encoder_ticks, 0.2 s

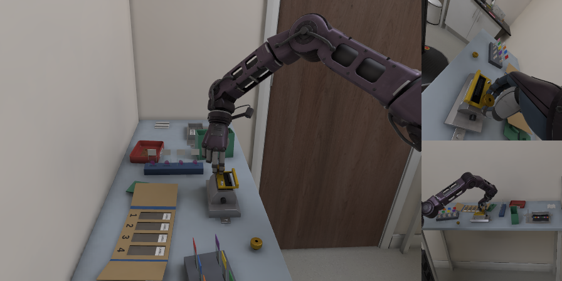R joints -46 132 -13 75 13 64 54, 430 -413 89, 1 -1 -100, 25 97 -1, 22, tips 13 23 104, 20 58 105, 5 56 106, -8 34 56, -18 33 50. Torso joints 635. Base. Camera 518 272 476, -8 -91 -41, -100 8 3
1523,3545,1902,2897,2196,2772,2659,22,13,23,104,20,58,105,5,56,106,-8,34,56,-18,33,50,635,0,0,2048

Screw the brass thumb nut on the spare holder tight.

1546,3538,1889,2922,2206,2739,2692,6,13,26,103,20,57,105,5,54,105,-8,34,56,-18,33,50,635,0,0,2048
